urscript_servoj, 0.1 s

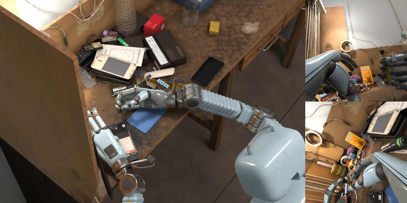R joints 73 47 -20 97 62 -38 109, 784 -6 855, 3 99 15, 95 2 -32, 4, tips 18 76 127, 24 94 124, 7 100 128, -11 108 123, -28 111 106. L joints 63 50 -22 109 0 -35 81, 790 80 822, 59 -55 -59, -73 -6 -68, 108, tips 15 -30 126, 25 -155 128, 6 -155 127, -9 -63 72, -21 -61 62. Torso joints 70. Camera 79 683 2145, 39 -47 -79, -77 -64 0
servoj([1.2759, 0.8253, -0.3486, 1.6868, 1.0895, -0.6546, 1.8955]) # right
rq_move(245) # right
set_thumb([0.018, 0.076, 0.127]) # right
set_index([0.024, 0.094, 0.124]) # right
set_middle([0.007, 0.100, 0.128]) # right
set_ring([-0.011, 0.108, 0.123]) # right
set_little([-0.028, 0.111, 0.106]) # right
servoj([1.0986, 0.8792, -0.3859, 1.9035, -0.0007, -0.6103, 1.4071]) # left
rq_move(0) # left
set_thumb([0.015, -0.030, 0.126]) # left
set_index([0.025, -0.155, 0.128]) # left
set_middle([0.006, -0.155, 0.127]) # left
set_ring([-0.009, -0.063, 0.072]) # left
set_little([-0.021, -0.061, 0.062]) # left
set_torso([0.070])

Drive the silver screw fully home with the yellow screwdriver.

servoj([1.2246, 0.7033, -0.3029, 1.8457, 0.5665, -0.8362, 2.2764]) # right
rq_move(255) # right
set_thumb([0.019, 0.083, 0.125]) # right
set_index([0.023, 0.086, 0.121]) # right
set_middle([0.008, 0.100, 0.127]) # right
servoj([1.0975, 0.8752, -0.3849, 1.9009, -0.0060, -0.6079, 1.4069]) # left
set_thumb([0.014, -0.029, 0.126]) # left
set_ring([-0.010, -0.063, 0.071]) # left
set_little([-0.020, -0.061, 0.062]) # left
